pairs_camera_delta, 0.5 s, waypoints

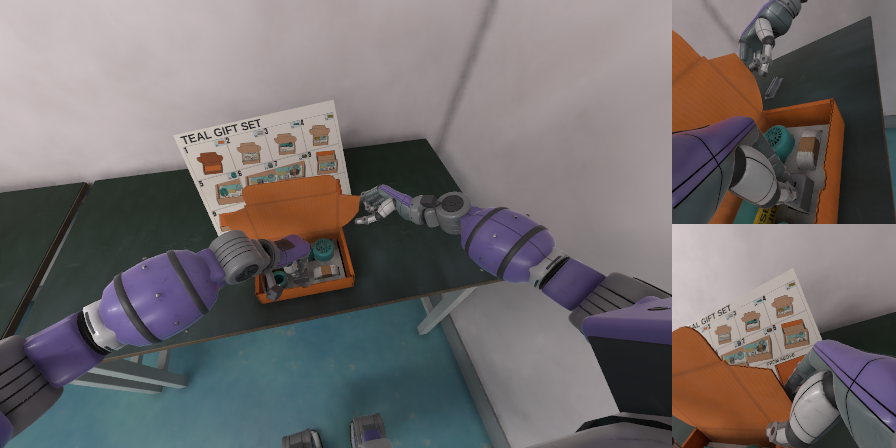R 54 -28 651, -85 43 30, -19 -79 58, 17, tips 15 24 124, 15 69 125, 6 43 74, -10 40 66. L -89 112 634, 0 59 81, -63 63 -46, 0, tips 14 -38 125, 17 -50 125, 6 -43 74, -10 -40 66. Base. Head -11 53. Camera 640, 0 -60 -80

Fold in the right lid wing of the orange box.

R: position x=-7 y=+36 z=-26 rotation rx=-0.4 ry=+0.3 rz=+0.2 grip=+1 thumb thumb_x=+0 thumb_y=-1 thumb_z=+0 index index_x=+0 index_y=+0 index_z=+0 middle middle_x=+0 middle_y=+0 middle_z=+1 ring ring_x=+0 ring_y=+0 ring_z=+0 | L: position x=+0 y=+2 z=+2 rotation rx=+0.0 ry=-0.1 rz=+0.0 grip=+1 thumb thumb_x=+0 thumb_y=-4 thumb_z=-1 index index_x=+0 index_y=-1 index_z=+0 middle middle_x=+0 middle_y=+0 middle_z=-1 ring ring_x=+0 ring_y=+0 ring_z=-1 | base forward=+0 left=+0 turn_left=+0.0 | head pan=+0.0 tilt=-0.1
